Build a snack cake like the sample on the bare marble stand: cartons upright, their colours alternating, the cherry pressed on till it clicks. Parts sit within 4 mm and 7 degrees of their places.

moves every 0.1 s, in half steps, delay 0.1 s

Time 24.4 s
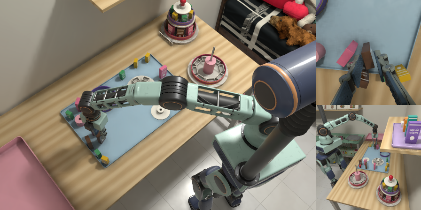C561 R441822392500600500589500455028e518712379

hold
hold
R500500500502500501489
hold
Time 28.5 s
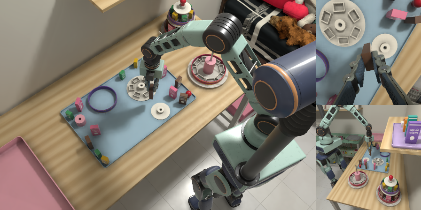C561 R503801447499600500599501485018e555669409

R581490572500488500500
R581494572500488500500
R582500573501488498500
R581500572501488498500
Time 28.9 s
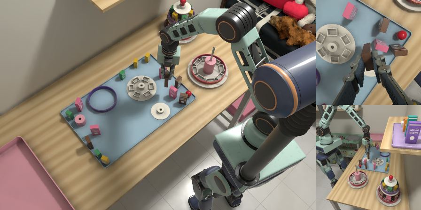C561 R521799463499600500600501494018e565668417

R579500571500488500500
R582500573500488500500
R578504569501490498500
R573518566501490498500
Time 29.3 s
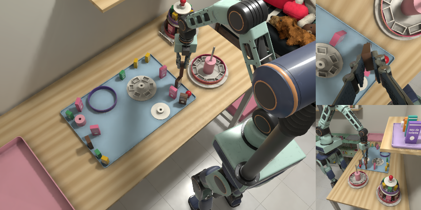C561 R539799478499600500600501503018e574669425

R568532563500490500500
R558544552500492500500
R544548540503494499500
R525546524503496499500
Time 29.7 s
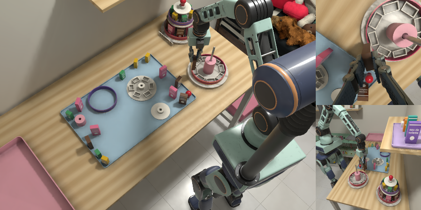C561 R553807491499600500600501510018e579676435

R510538511
R502520501
R501506498
hold
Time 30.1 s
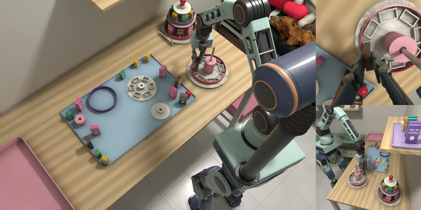C561 R555814493500600501599500511018e579679438

hold
R499504502499500502500
R499510502
R500516500
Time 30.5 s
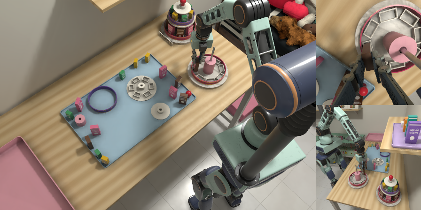C561 R555814493499600500599501511018e579680439

R500516500
R500516500
R502516501
R500514500
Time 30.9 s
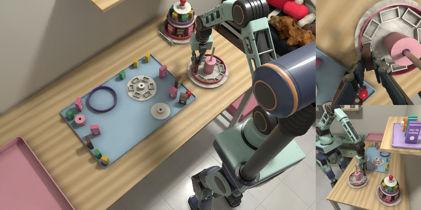C561 R555818493499600500599501511018e578682440

R499508502
R499504502
hold
hold
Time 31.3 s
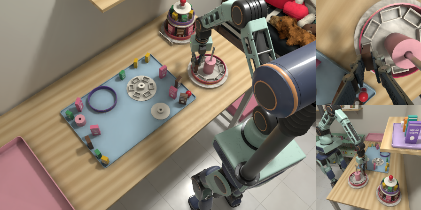C561 R555820493499600500599501511018e578682441

R500502500500500500509
hold
hold
hold
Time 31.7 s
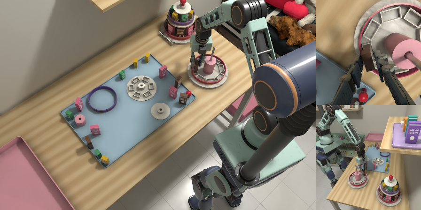C561 R555820493499600500599501511027e578683441

hold
hold
R500482500
R498462499
R489448498500506500500
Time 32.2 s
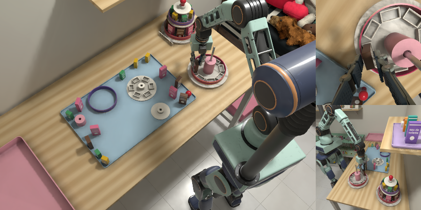C561 R555816493499600500599501511027e579680439

R477444496500516500505
R462452494500524500500
R452466491500530500500
R449484491498534499500
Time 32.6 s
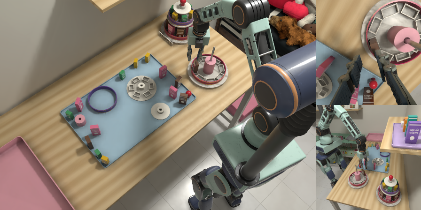C561 R548806492499600501600501495032e575675433

R447492492498536499500
R448498490500536500500
R448498490500534500500
R448498490500534500500
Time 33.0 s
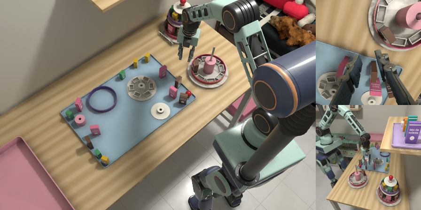C561 R536805490499600500595501468032e567677430

R447498492500534500500
R447498492500534500500
R449498491500534500500
R448502490500534500500
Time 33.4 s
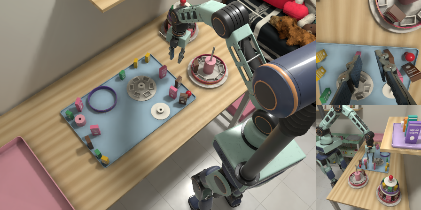C561 R525804488499600500583501444032e559680427

R449510491500534500500
R451526492500532500500
R459540495500528500500
R471542495500518500500
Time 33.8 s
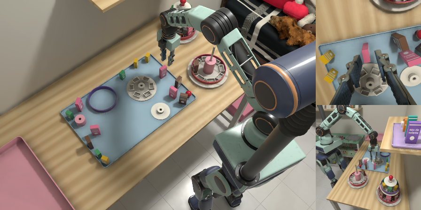C561 R514809486500600500567500426032e551687426

R485534498502508501500
R497518501
R500506500
R500500500500500500500
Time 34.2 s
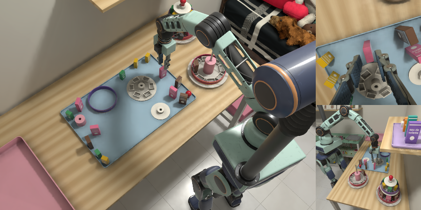C561 R512814486499600500564501424032e549690427

hold
R500502500
R500510500
R500520500500502500500
R500532500
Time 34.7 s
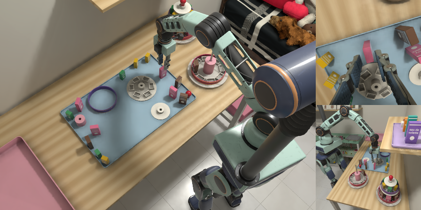C561 R512815486500600500564500423032e548691427

R500538500500500500500
R500532500
R500520500
hold
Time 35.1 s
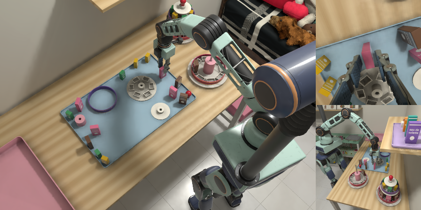C561 R512822486500600500564500423032e547695429

hold
R500500500500500500485
hold
hold
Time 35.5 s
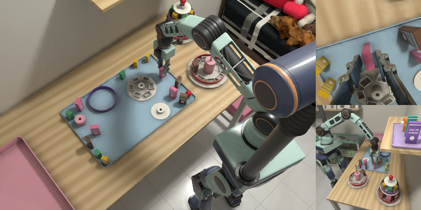C561 R512823486500600500564500423029e547695429

hold
hold
hold
R503482502
R511462504500498500500
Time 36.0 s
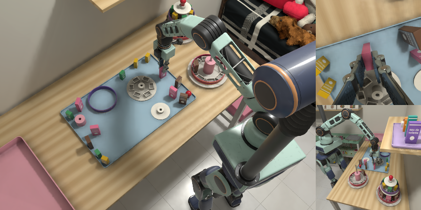C561 R512823486500600500564500423018e547695429

R530450513500496500500
R548446521500494500500
R565446528500492500500e550456510
R578444534500490500500
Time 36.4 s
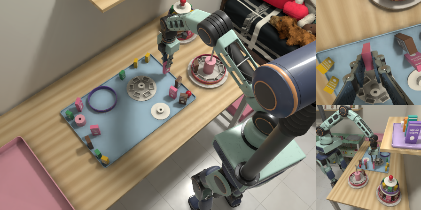C561 R520812490500600501567501426018e555685429

R580444533498490499500
R581444536498490499500
R583448537500490500500
R582456534500490500500
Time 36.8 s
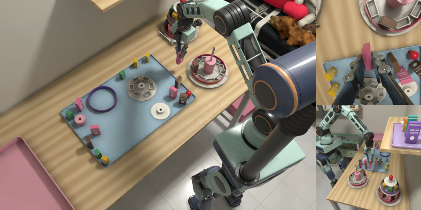C561 R538799497499600500572501431018e567677431

R576474533500490500500
R566496529498492499500
R558524524499492497500
R543546518501494498500
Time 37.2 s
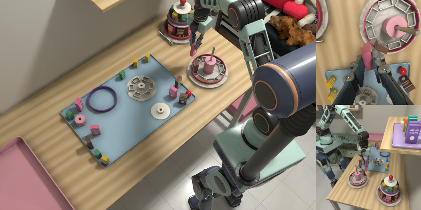C561 R554795504499600500577501436018e575677434

R526566511
R510572506
R503562502
R502542501
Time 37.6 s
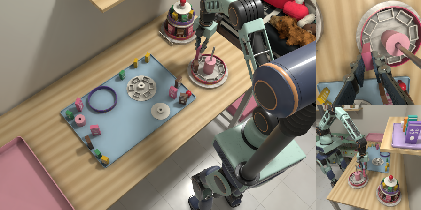C561 R559810506500600500578500438018e575684440

R500522500
hold
hold
hold
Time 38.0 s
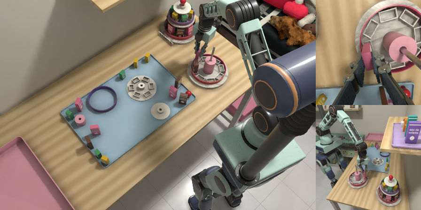C561 R559814506500600501578500438018e574686441

hold
R500504500
R500510500
R500514500
R500516500
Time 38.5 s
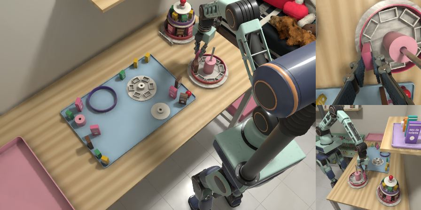C561 R559815506500600501578500438018e574687442

R500516500
R500516500
R500514500
R500510500
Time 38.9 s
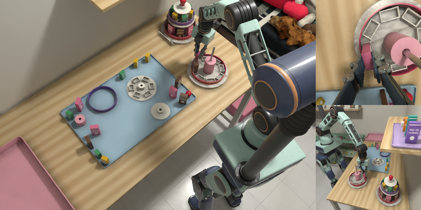C561 R559819506500600501578500438018e574689443

hold
hold
R500500500500500500509
hold
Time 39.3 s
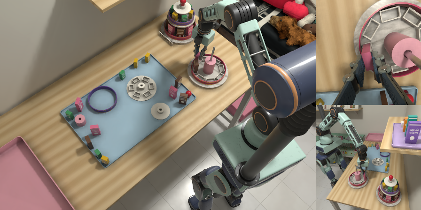C561 R559819506500600501578500438018e574689443

hold
hold
hold
hold
R500484500
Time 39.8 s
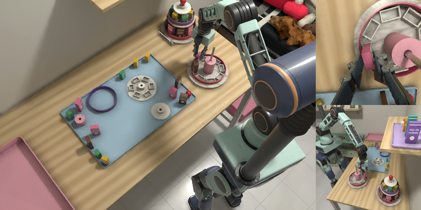C561 R559820506500600501578500438027e574689443

R499466497
R493452489
R484446479500498500505
R474454464
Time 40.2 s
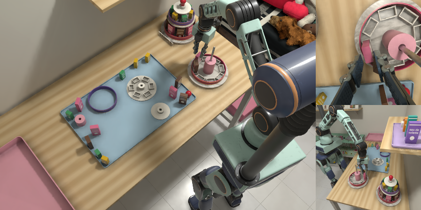C561 R557810504500600501578501438027e574682439

R465468449498498499500
R456484437498498499500
R445490428500496500500
R443492423500496500500
